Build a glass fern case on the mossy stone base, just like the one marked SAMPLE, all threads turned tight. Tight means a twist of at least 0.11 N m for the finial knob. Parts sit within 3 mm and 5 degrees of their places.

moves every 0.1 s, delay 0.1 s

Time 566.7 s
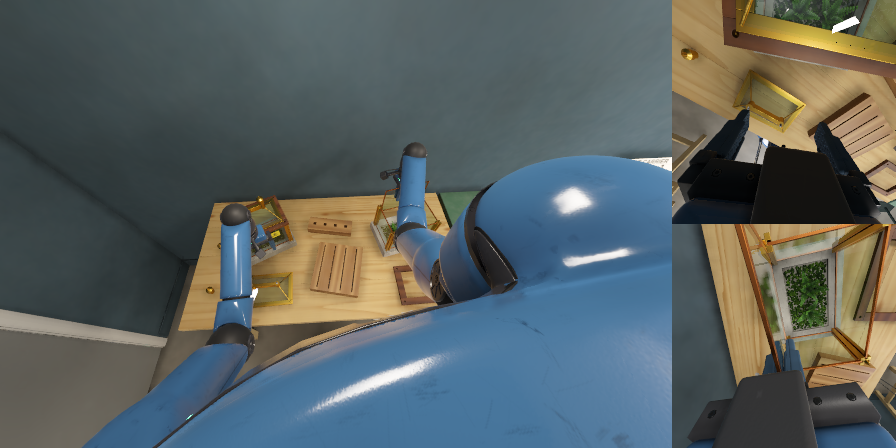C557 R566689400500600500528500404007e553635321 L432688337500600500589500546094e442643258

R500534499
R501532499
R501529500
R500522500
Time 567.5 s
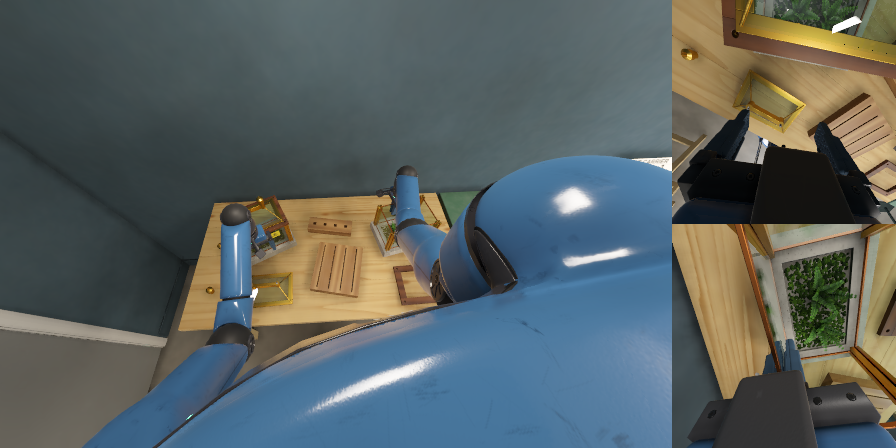C557 R567712400500600500528500404007e553633324 L432688337500600500589500546094e442643258

hold
R500500500500500500520
hold
hold
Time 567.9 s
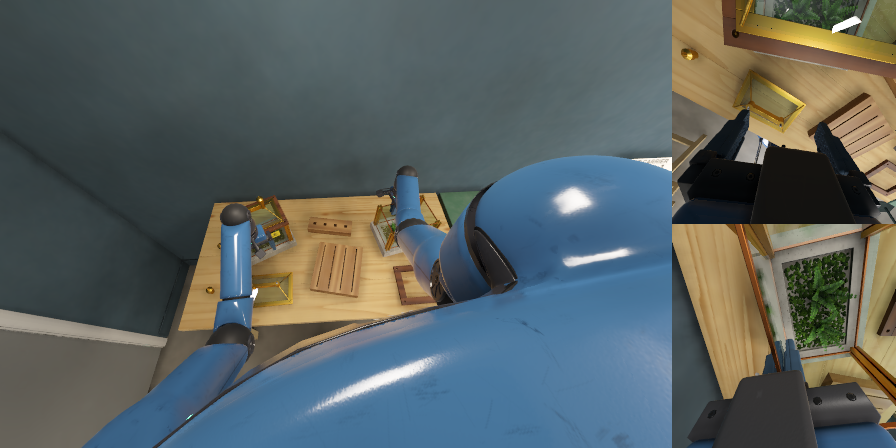C557 R567712400500600500528500404010e553633324 L432688337500600500589500546094e442643259

hold
hold
hold
R500487499
R500473500
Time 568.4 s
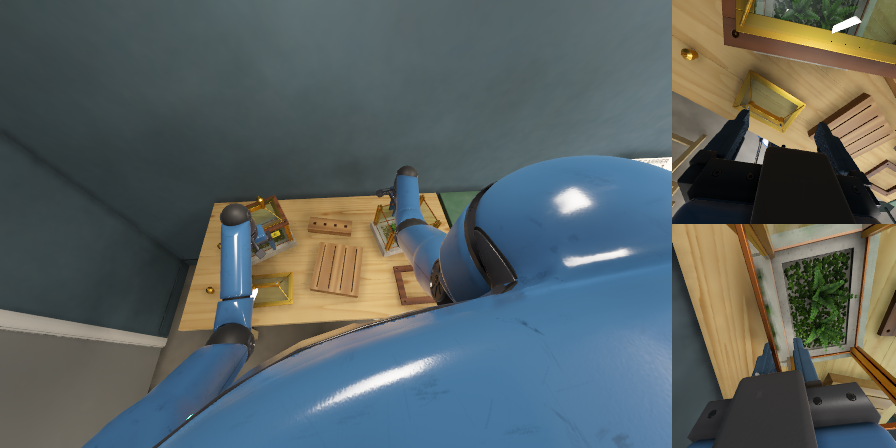C557 R567712400500600500528500404027e553633324 L432688337500600500589500546094e442643258

R500463500500498500500
R500458499499495500500
R501459496499485500500
R502464493500474500500
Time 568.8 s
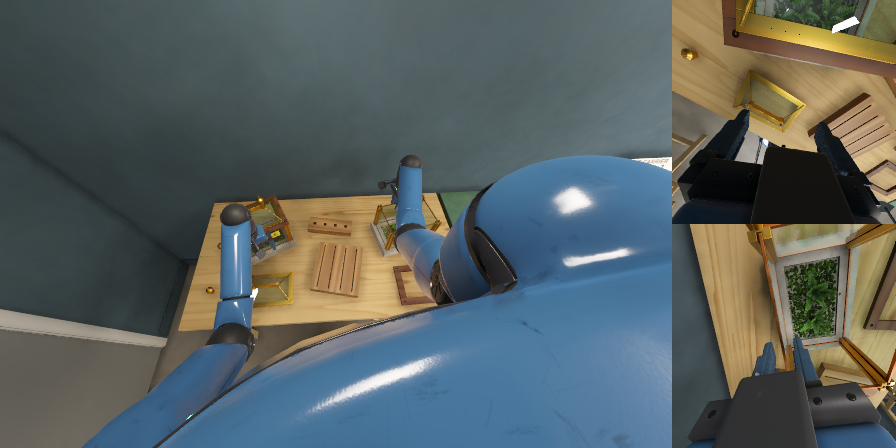C557 R567697400500600500531500405027e553635321 L432688337500600500589500546094e442643259

R505473488500468500500
R507481483499465500500
R509488477499463500500
R511493473499463500500
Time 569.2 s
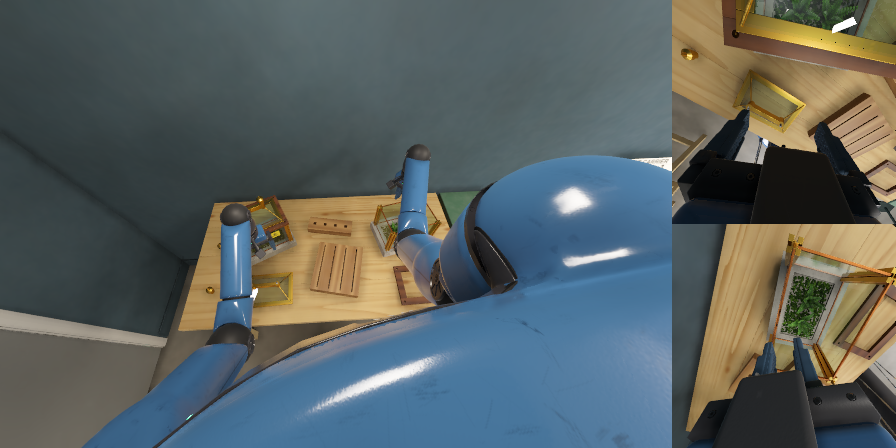C557 R569684395500600500570500429027e553638317 L432688337500600500589500546094e442643258

R513498469499463500500
R514502466499463500510
R514505464500464500500
R515508462500464500518
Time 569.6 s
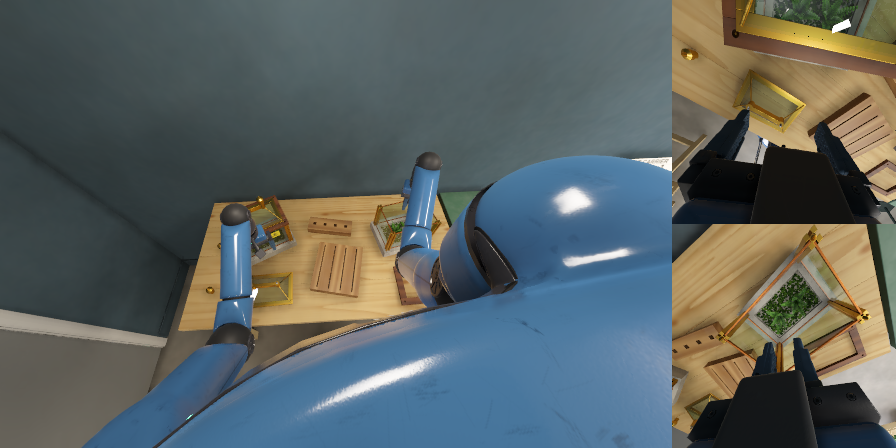C557 R574683382500600500598500478027e554644307 L432688337500600500589500546094e442643259

R516513462499463500500
R516517462499463500500
R516523464499463500500
R516530467500463500500
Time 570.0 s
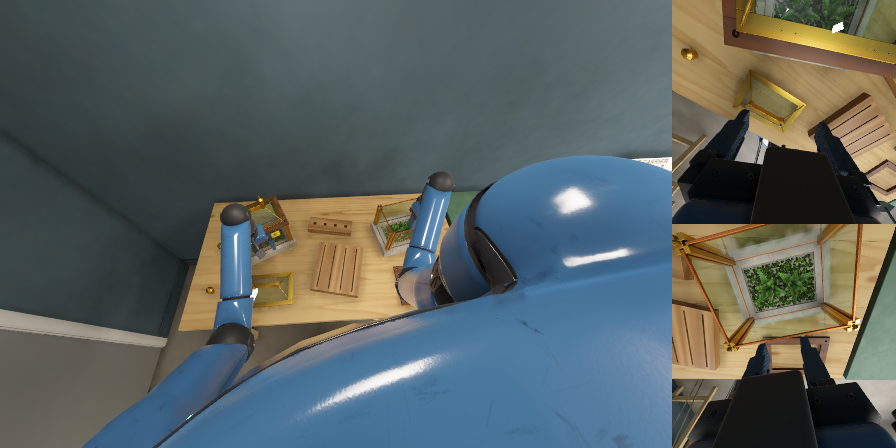C557 R581689365500600500594500533045e553649293 L432688337500600500589500546094e442643259

R514535473500463500500
R512538477500463499500
R511538480500464499500
R510538482500464500500
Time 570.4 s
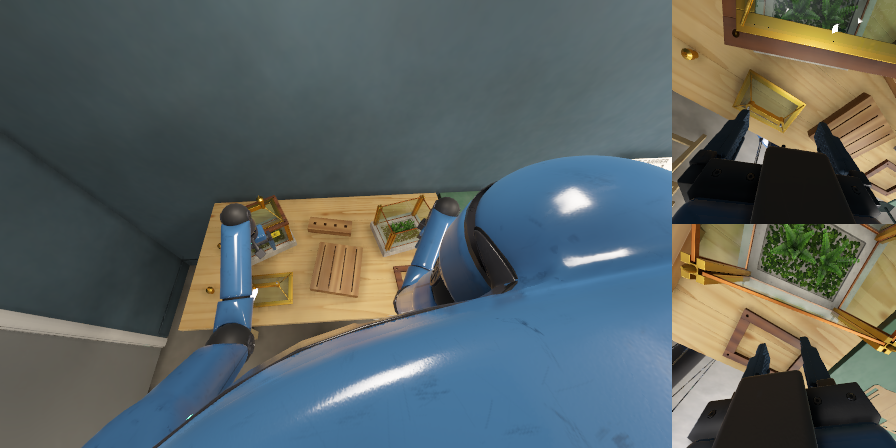C557 R587704353500600500562500579045e550652282 L432688337500600500589500546094e442643259

R510537484500463500500
R509535486500465500500
R507528489500472499500
R505520491500479499500
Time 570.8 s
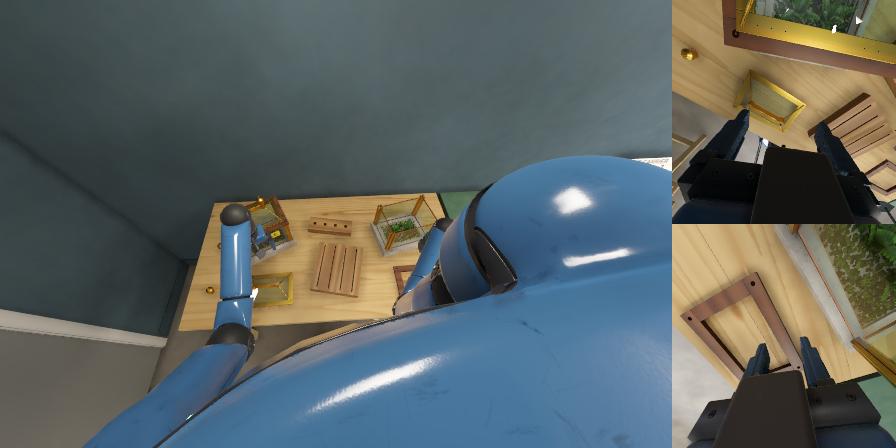C557 R592720345500600500511500599045e550652278 L432688337500600500589500546094e442643259

R502511495500488500500
hold
hold
R500499500
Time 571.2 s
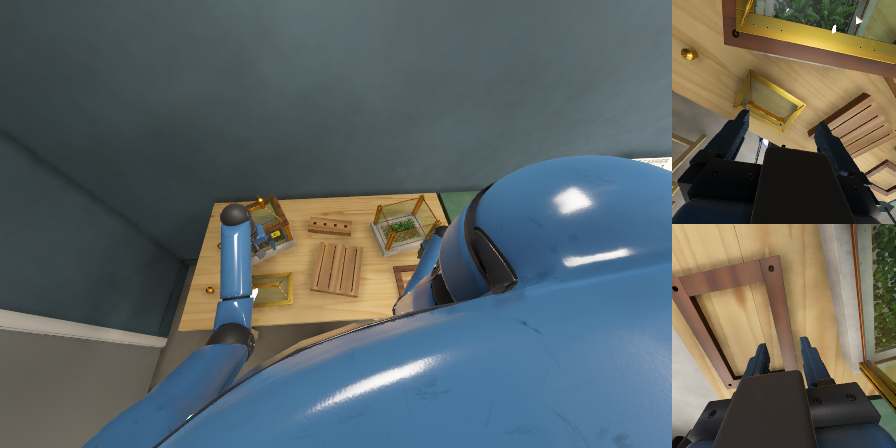C557 R593726343500600500491500600045e550652278 L432688337500600500589500546094e442643259

R500501500
R500508500
R500516500501501500500
R500520500
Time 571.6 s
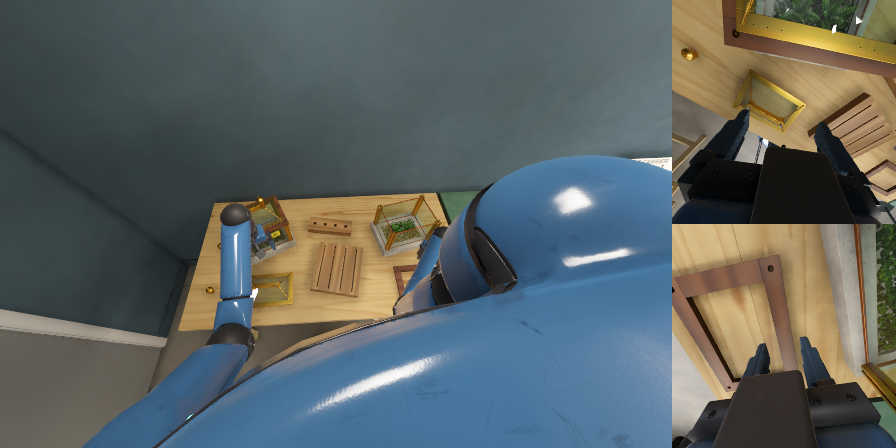C557 R593729343500600500491500600045e550652278 L432688337500600500589500546094e442643259

R500521500
R500518501
R500513501
R500507500
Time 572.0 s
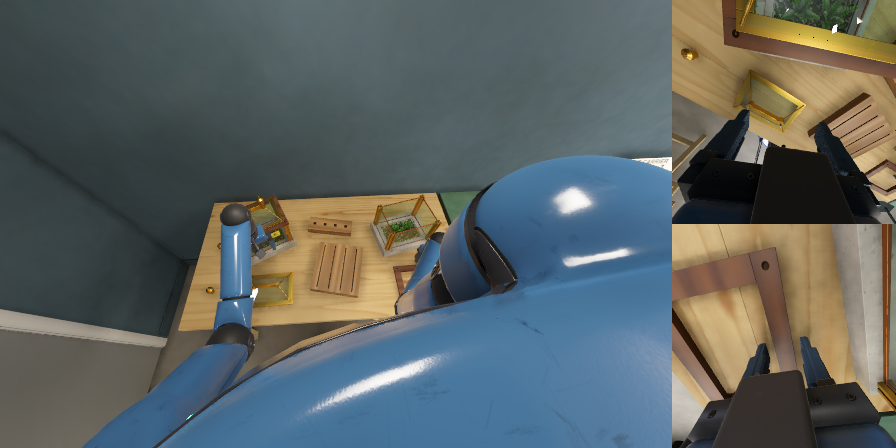C557 R593737343500600500492500600045e551652280 L432688337500600500589500546094e442643259

hold
hold
R500499499500500500460
R500500499500500500460
R500500500500500500460
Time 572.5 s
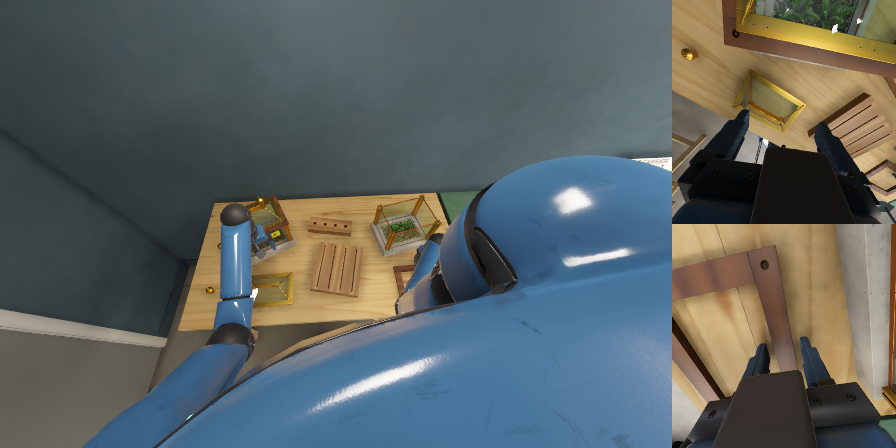C557 R593738343500600500492500600045e551652280 L432688337500600500589500546094e442643259

hold
hold
R500499500500500500470
hold
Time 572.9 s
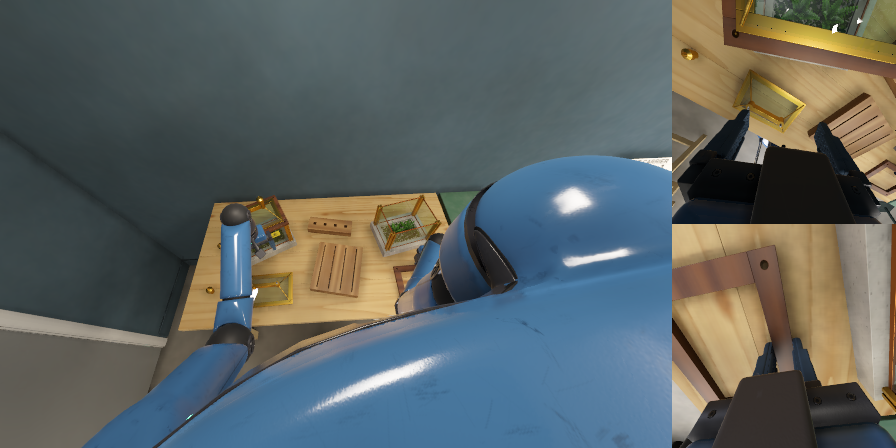C557 R593738343500600500492500600025e551652280 L432688337500600500589500546094e442643258

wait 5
R500487500
R500472500
R500459499
R500450499
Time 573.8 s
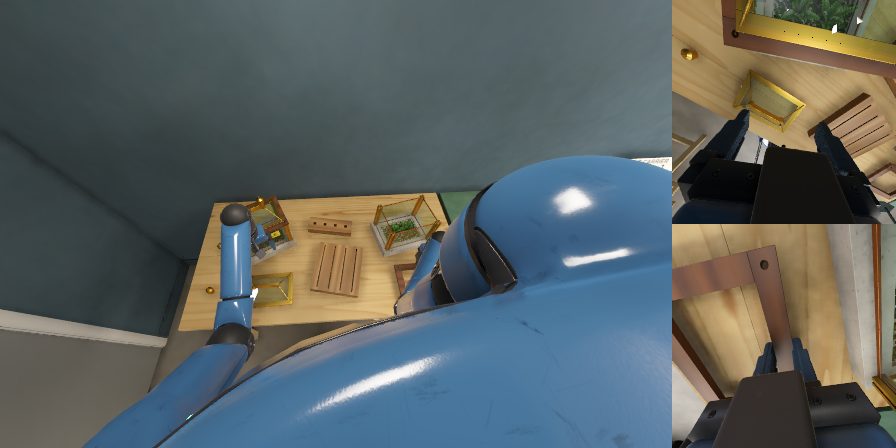C557 R593733343500600501492499600025e550652278 L432688336500600500589500546094e442643258

R500447499
R500447500
R500447501
R500447501500500500500
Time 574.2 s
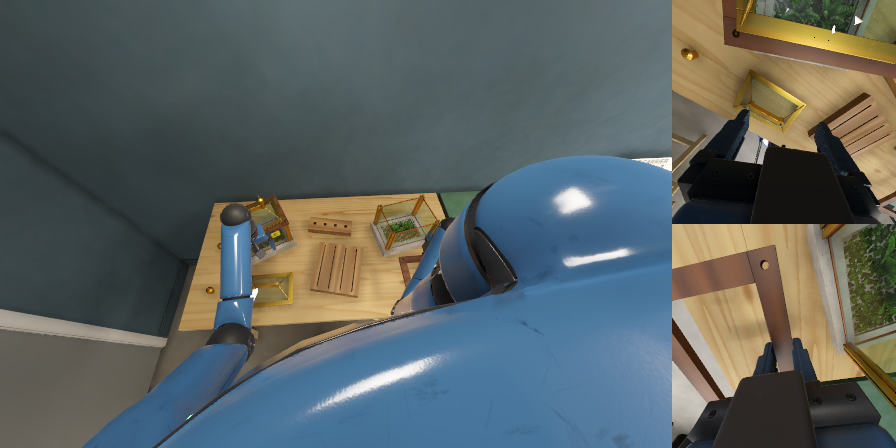C557 R593713343501600501492499600025e549653276 L432688337500600500589500546094e442643259

R499452505503499498500
R498460511504498497500
R494472522503498498500
R489483532501497500500
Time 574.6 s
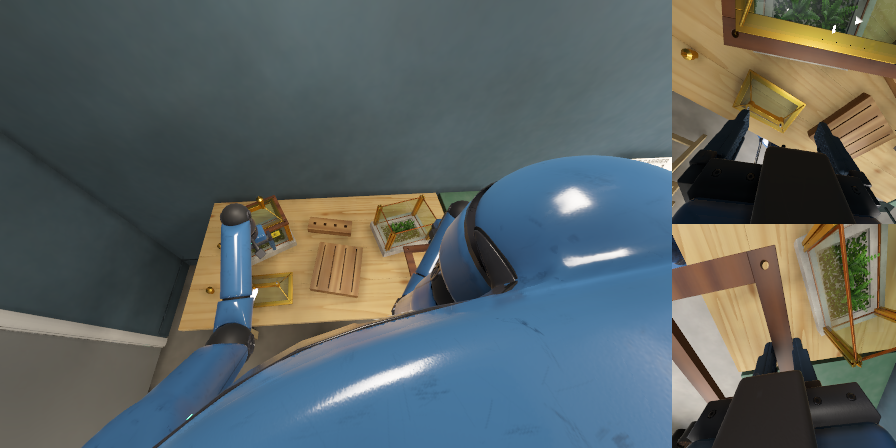C557 R592689345503600505490496599025e549652278 L432688337500600500589500546094e442643259

R486492542499496501500
R484497548497495502500
R483498550496495502500
R482498550497496502500
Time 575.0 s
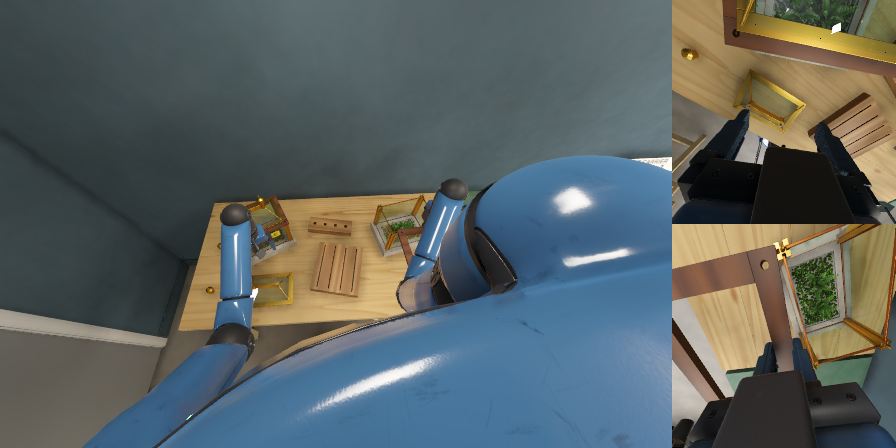C557 R586685363502600504485497599025e554649291 L432688337500600500589500546094e442643259

R482497549499496501500
R482497549499495500500
R483498549500495500500
R484499546501496500500
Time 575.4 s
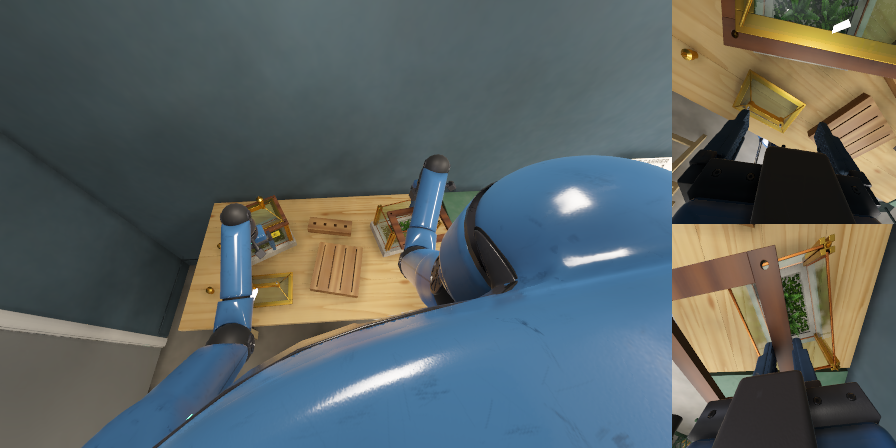C557 R578684385500600500478500598025e556642310 L432688337500600500589500546094e442643258

R488503536501497500500
R492507524500498500500
R497506511500499500500
R500502502
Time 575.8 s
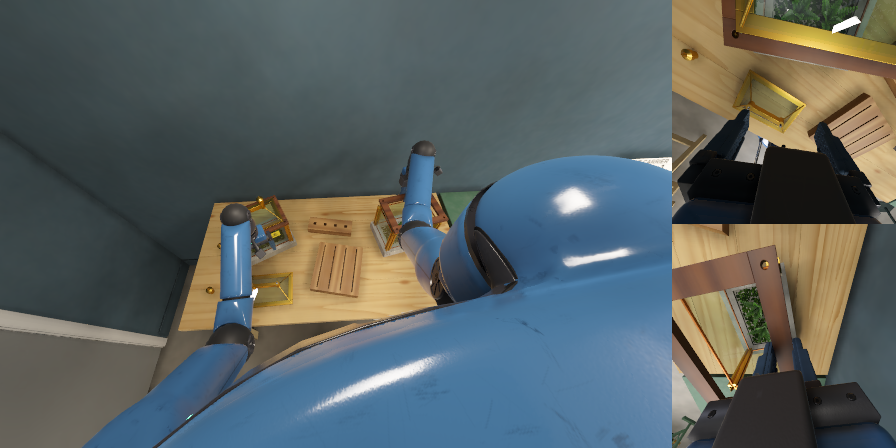C557 R573686401500600500473500596025e555633323 L432688336500600500589500546094e442643258

hold
hold
R500499500
hold
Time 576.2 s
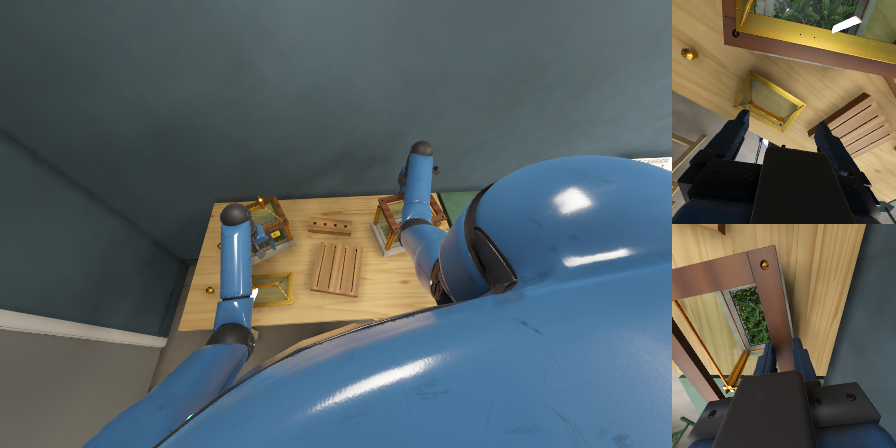C557 R573686402500600500473500596025e555633324 L432688337500600500589500546094e442643259

R500501500
R499507500500499500500
R499513500
R499515499
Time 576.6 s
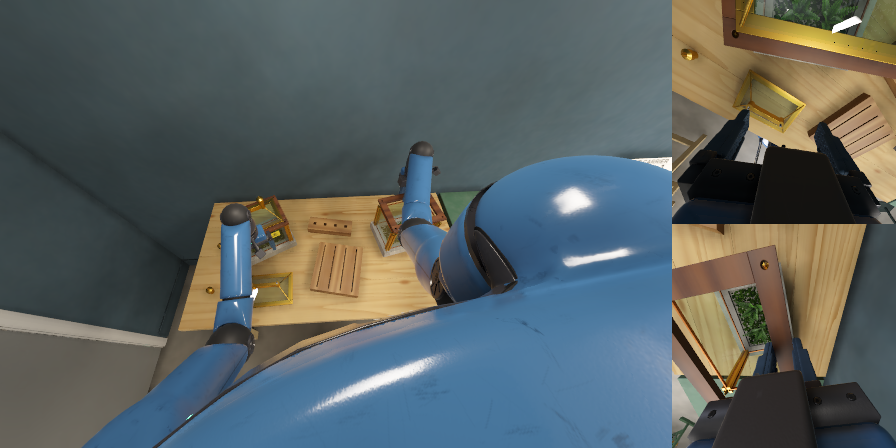C557 R573688402500600500472500596025e555633324 L432688336500600500589500546094e442643258

R500512499
R500506500
R500501500
hold
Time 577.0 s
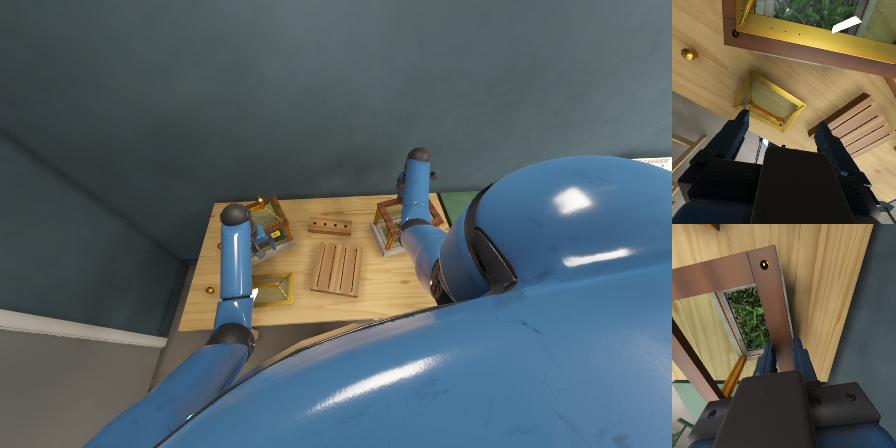C557 R572693402500600500472500596025e555633324 L432688337500600500589500546094e442643259

hold
hold
R500500500500500500521
hold
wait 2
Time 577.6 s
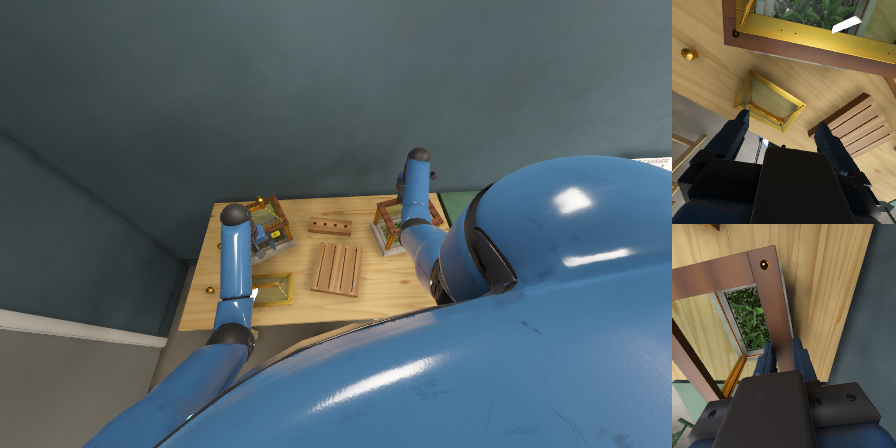C557 R572694402500600500472500596025e555633324 L432688337500600500589500546094e442643259

hold
hold
hold
hold
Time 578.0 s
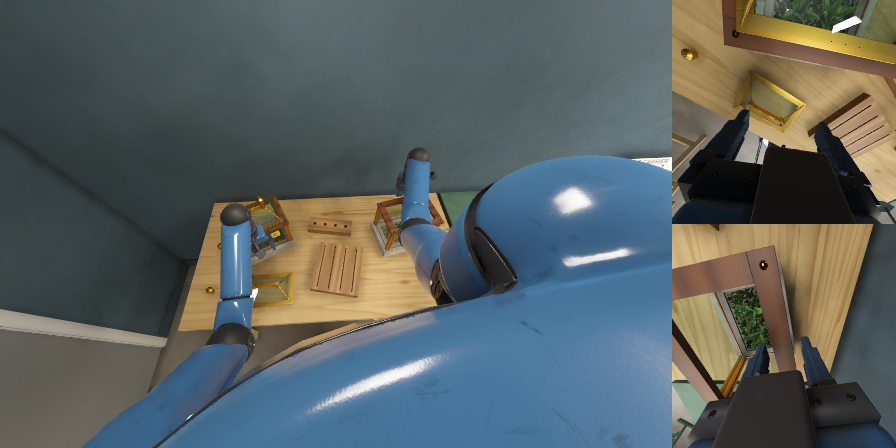C557 R572693402500600500472500596046e555633324 L432688337500600500589500546094e442643258

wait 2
R509490500 L500506495500491500500
R520482500 L499513489500480500483
R534480501 L499518484500472500500
R545482500 L499522480500466500460
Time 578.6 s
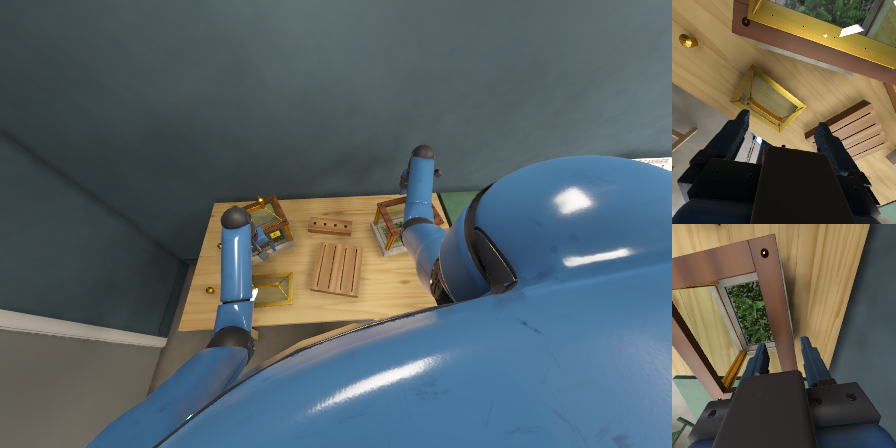C557 R577690402500600501472499596046e557632324 L432691334500600500581500559094e442644256

R551484500 L499523479500463500460
R550487500 L499524480500462500460
R541490501 L499524480500463500464
R530493501 L499523480500464500500
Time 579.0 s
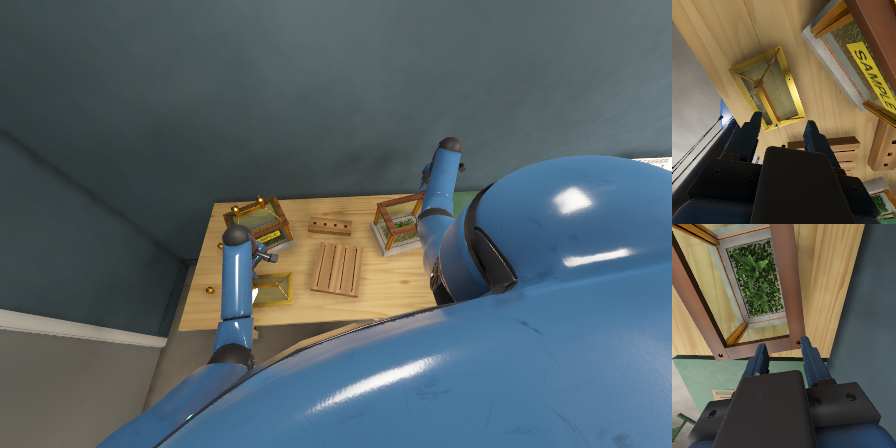C557 R597683403500600500472500596046e568625328 L431701326500600500538500593054e443648247

R516496500 L499519484500470500500
L499514488500479500500
L499507493500489500500
L499502498
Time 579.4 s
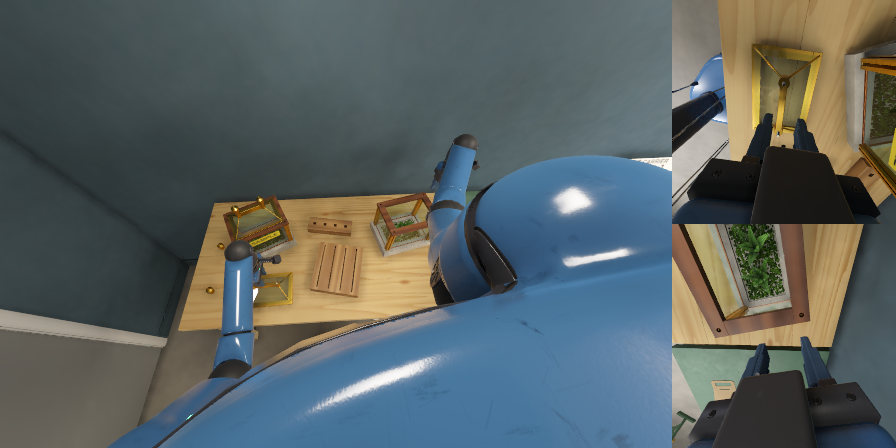C557 R606681403500600500472500596046e572621330 L431710319500600500494500600032e444650240

hold
hold
L501509499500499501500
L501519499
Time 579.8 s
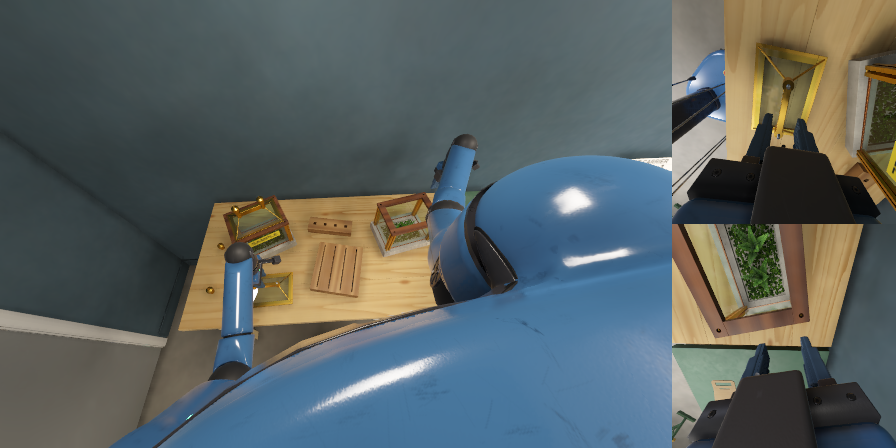C557 R606681403500600500472500596046e572621330 L431710318500600500491500600032e444650239

L501523499
L500523500501500500500
L500520500
L500515500
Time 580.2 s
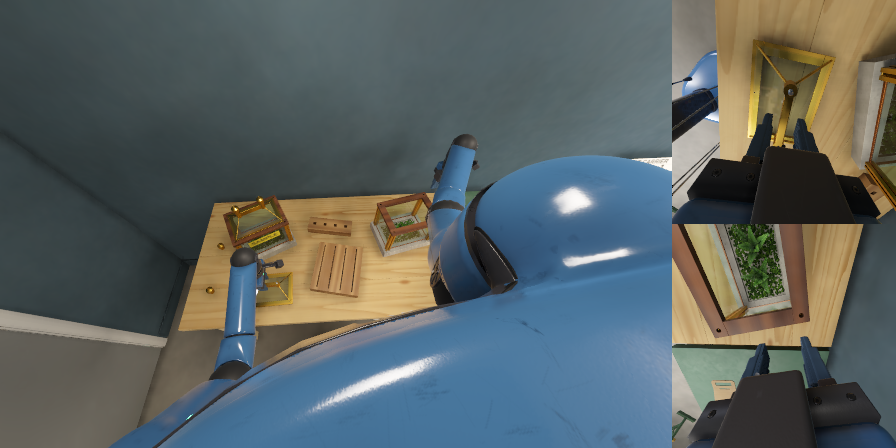C557 R606681403500600500472500596046e572621330 L431720318500600500490500599032e444650240

L500507500
hold
hold
L500500499500500500468
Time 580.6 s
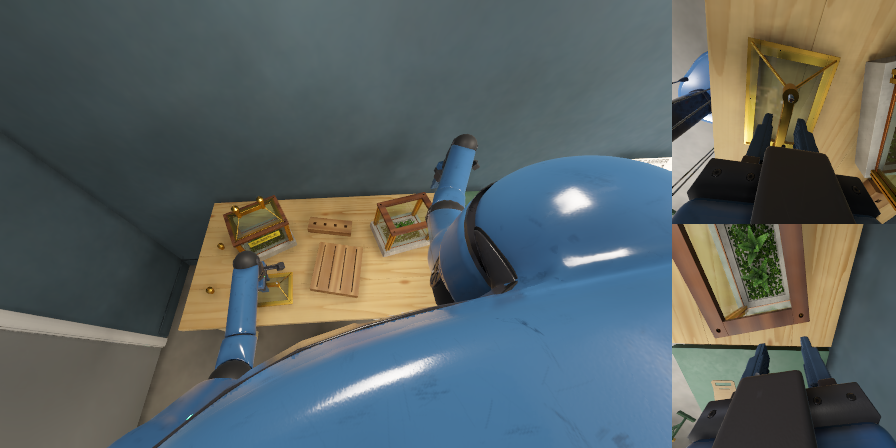C557 R606681403500600500472500596046e572621330 L431724318500600500490500599032e444650240

hold
hold
hold
hold
hold
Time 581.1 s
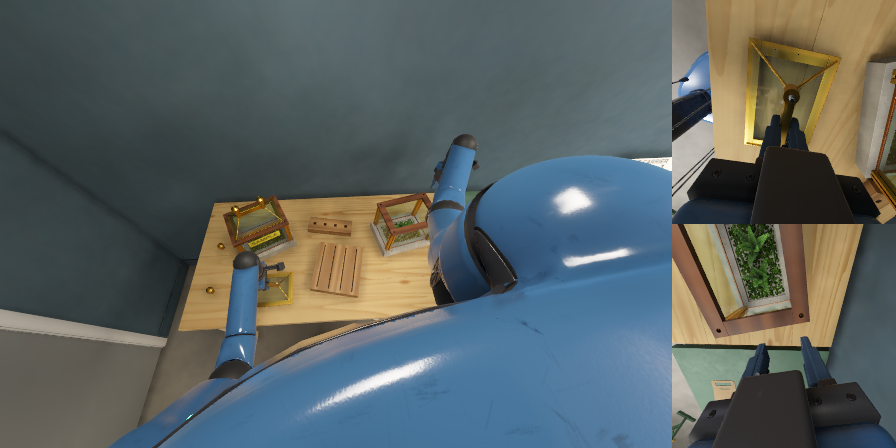C557 R606681403500600500472500596046e572621330 L431724318500600500490500599013e444650240

hold
hold
L502488499500499500500
L504475497500497500500
L511463492500491500500
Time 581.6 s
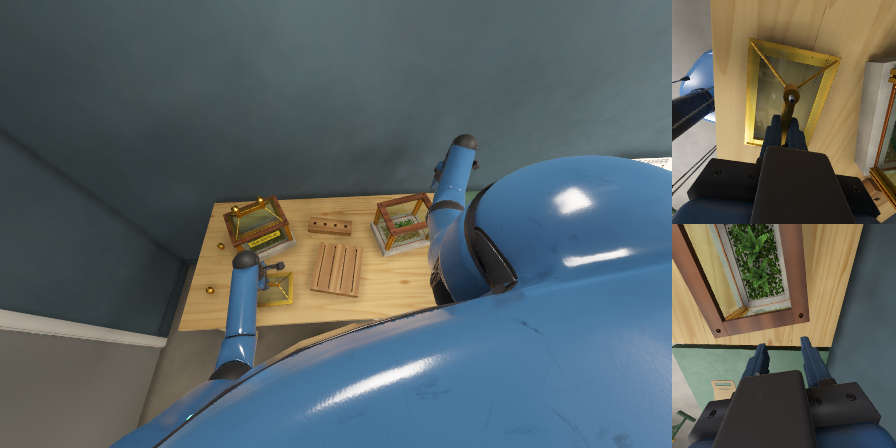C557 R606681403500600500472500596046e572621330 L432720317500600500488500599012e444650239

L519456486500486500500
L523455483500483500500
L523457482500483500500
L520465486500486500500
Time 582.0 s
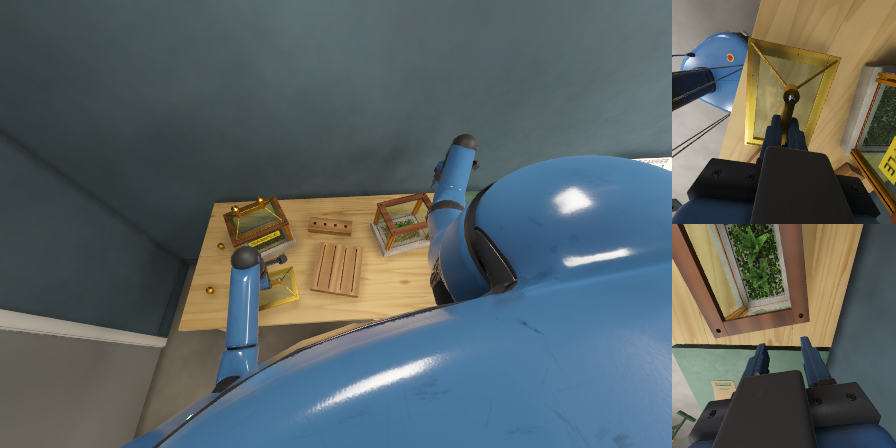C557 R606681403500600500472500596046e572621330 L440702311499600500467500594012e446652233

L515475490500489500500
L507486495500494500500
L502495498
R500500500
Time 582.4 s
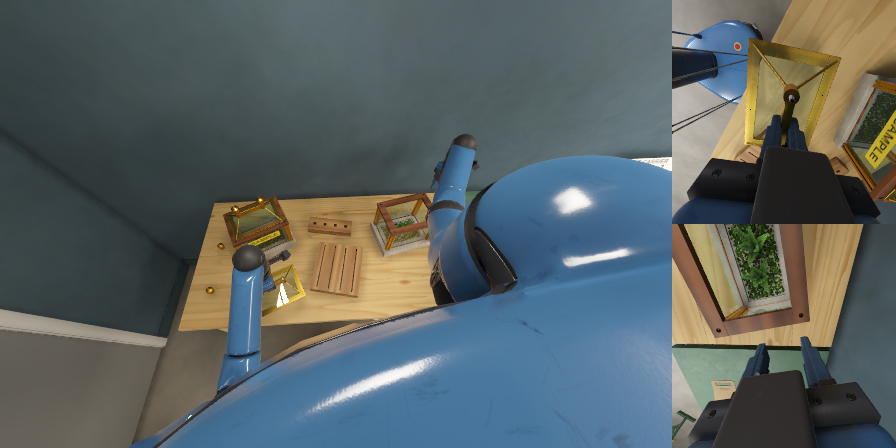C557 R606681403500600500472500596046e572621330 L445693308499600500455499589012e447652230

hold
hold
B500499494
B501498485
B501497474
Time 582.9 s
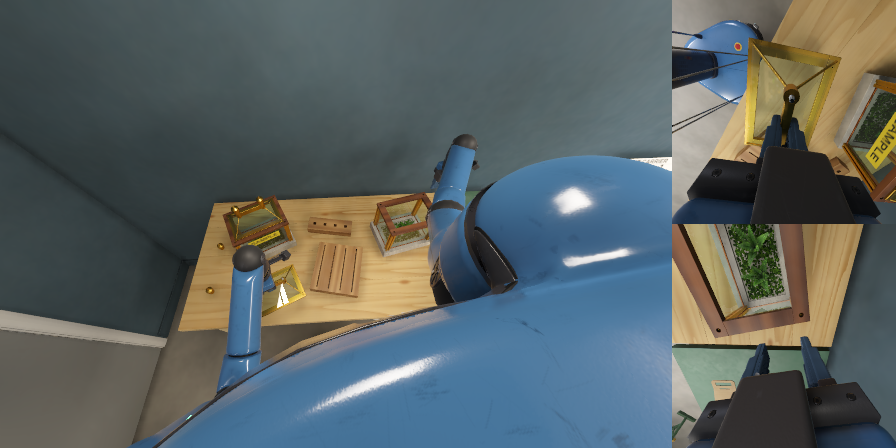C557 R606681403500600500472500596046e572621330 L445693308499600500455499589012e448652230

B502497464
B502495455
B502494447
B502493439
